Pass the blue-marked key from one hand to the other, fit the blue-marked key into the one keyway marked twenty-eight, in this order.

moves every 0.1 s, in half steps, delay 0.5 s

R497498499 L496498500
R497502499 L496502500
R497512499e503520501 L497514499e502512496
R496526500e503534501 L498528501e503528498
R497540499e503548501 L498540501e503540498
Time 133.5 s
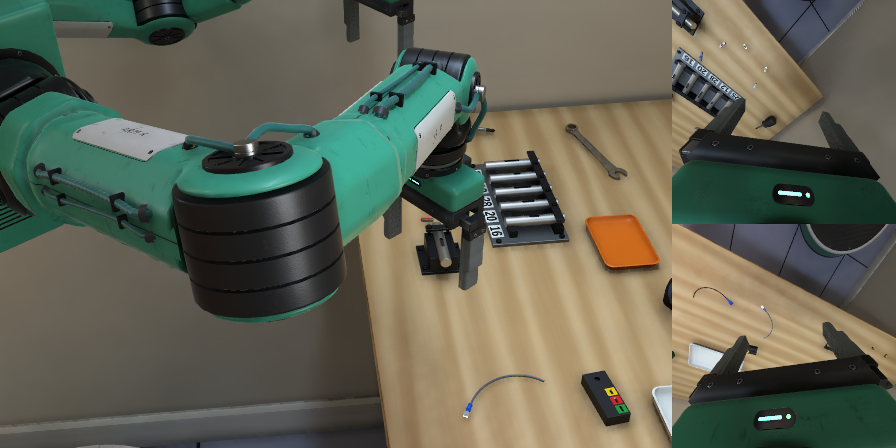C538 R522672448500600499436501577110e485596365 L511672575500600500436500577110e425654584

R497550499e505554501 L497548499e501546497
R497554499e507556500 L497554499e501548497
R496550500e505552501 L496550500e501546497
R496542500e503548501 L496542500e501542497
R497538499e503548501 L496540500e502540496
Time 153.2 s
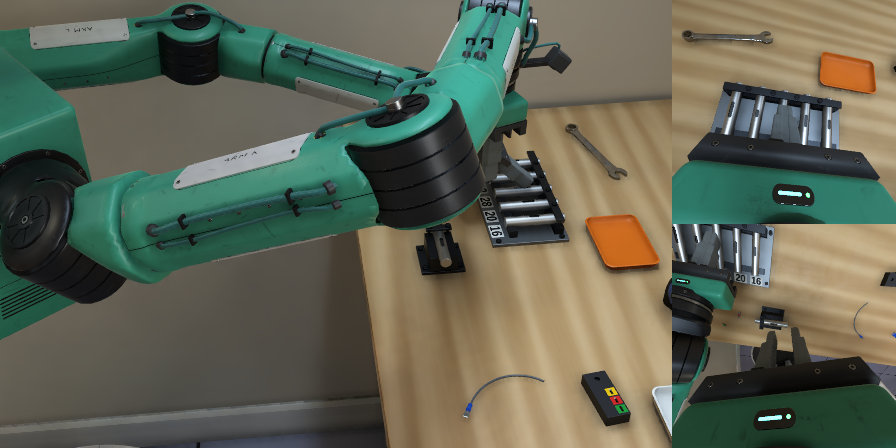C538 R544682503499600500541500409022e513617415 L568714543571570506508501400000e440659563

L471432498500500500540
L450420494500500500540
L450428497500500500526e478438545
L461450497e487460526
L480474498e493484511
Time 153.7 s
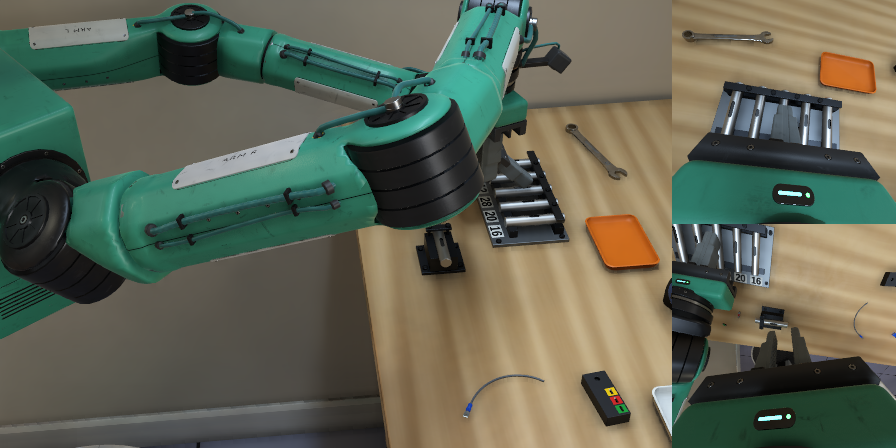C538 R544682503499600500541500409022e513617416 L568714543571570506508501400000e439659563

L493490500
hold
hold
hold
hold
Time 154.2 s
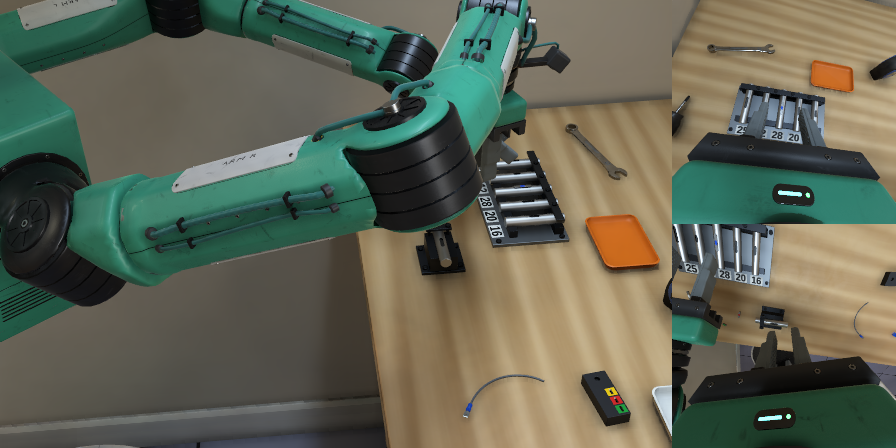C538 R543682503499600500541500409022e513618415 L559697543571570506508501400045e434645575

hold
hold
hold
hold
hold
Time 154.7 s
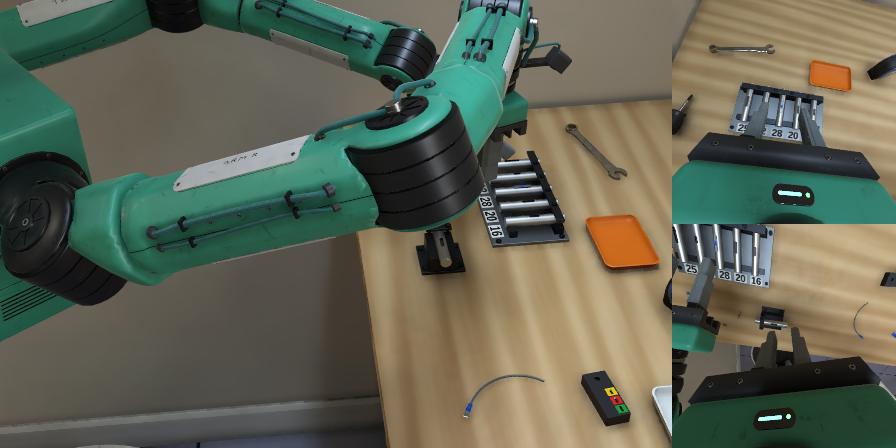C538 R544682503499600500541500409022e513618415 L558696543570571506508500400045e434644576

hold
hold
hold
hold
hold
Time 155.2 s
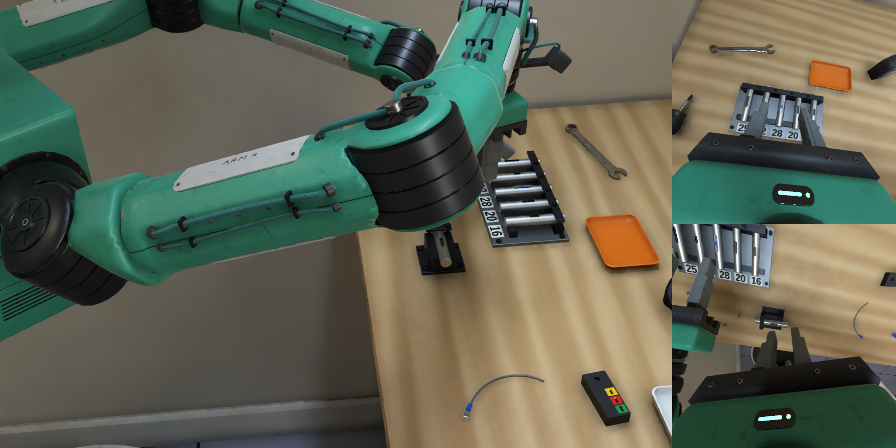C538 R544682504499600500541500409022e513618415 L558696543570571506508500400045e434644576

done
